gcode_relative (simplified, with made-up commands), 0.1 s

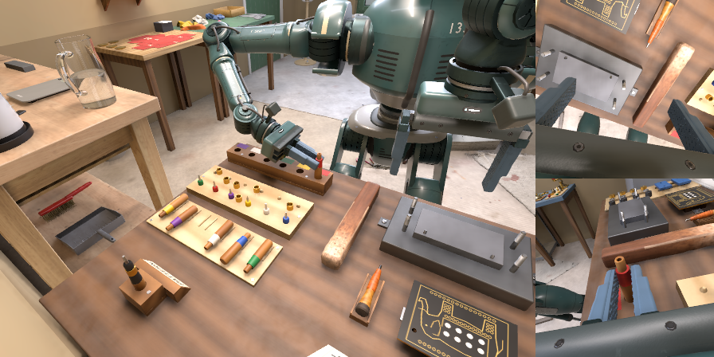R 322 -173 72, 20 93 -29, 98 -21 0, 16. L 478 42 200, 0 0 -100, 0 -100 0, 110. Base. Camera 870 -54 455, -72 -32 -61, -37 93 -5

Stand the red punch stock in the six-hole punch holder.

T1 G91 G1 X0.1 Y0.0 Z-2.3 A0.0 B0.0 C0.0 S0.3
